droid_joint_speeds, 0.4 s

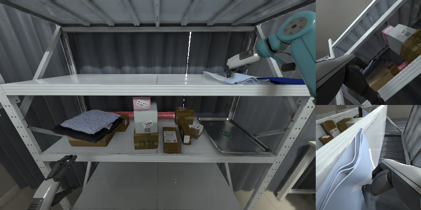R joints 105 34 -36 56 68 -86 -71, 647 -338 368, 70 -26 -66, 35 94 0, 0, tips 14 35 125, 17 51 126, 6 43 65. L joints -27 14 16 132 0 5 21, 416 327 31, 94 0 -34, -34 0 -94, 96, tips 15 12 123, 21 -106 124, 4 -106 125. Torso joints 378. Base. Head 0 22. Camera 138 0 423, 93 0 -37, 0 -100 0

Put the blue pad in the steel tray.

[0.08, 0.03, 0.02, 0.13, -0.02, -0.05, 0.02, 1.00, 0.000, 0.000, 0.000, 0.000, 0.000, 0.000, 0.000, 0.003, -0.002, 0.00, 0.00, 0.00, 0.00, 0.00, 0.00, 0.00, 0.00, 0.000, 0.000, 0.000, 0.000, 0.000, 0.000, 0.000, 0.000, 0.000, 0.000, 0.000, 0.000, 0.000, 0.00, 0.00]
